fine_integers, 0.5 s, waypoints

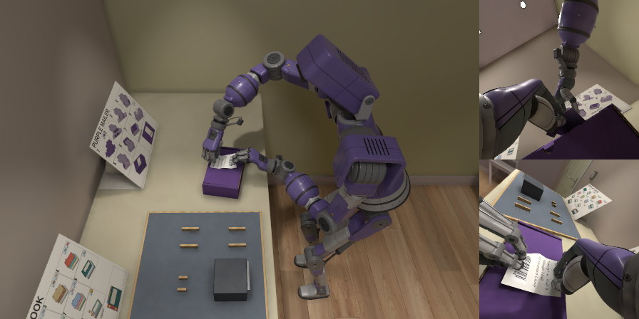R 548 -124 926, 0 0 -100, 48 88 0, 11, tips 15 34 124, 21 60 126, 4 60 125, -13 61 122. L 460 -110 941, 92 -13 -38, -37 5 -93, 0, tips 15 -40 124, 20 -50 125, 4 -50 125, -12 -45 121. Base. Camera 447 903 2048, 0 -67 -74, -100 -1 1
54845,-12400,92553,7711,30419,54,1142,1499,3352,12410,2104,6021,12558,373,5965,12504,-1292,6124,12168,45987,-10975,94088,-14014,16061,-10846,0,1538,-3973,12350,2041,-5015,12523,358,-5039,12492,-1177,-4531,12057,0,0,0

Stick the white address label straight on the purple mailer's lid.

52053,-12029,91568,7710,30451,26,1231,1519,3334,12418,2105,5997,12536,373,5989,12524,-1293,6118,12170,45958,-10921,93970,-14027,16066,-10834,53,1474,-5270,11853,1977,-4150,12170,409,-4611,12281,-1192,-4514,12073,0,3,0
